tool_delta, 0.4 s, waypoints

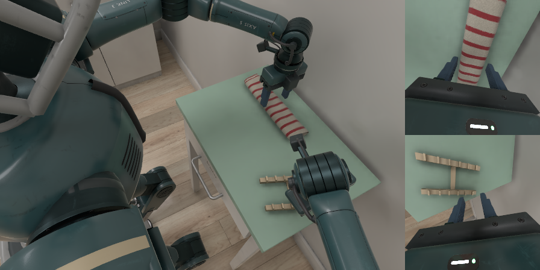R 244 510 178, 39 90 19, 81 -43 41, 36. L 211 548 489, 1 100 0, 90 -1 43, 65. Base. Camera 705, -1 84 55, 100 1 0

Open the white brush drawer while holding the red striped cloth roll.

L500500526500500500515 B500500500
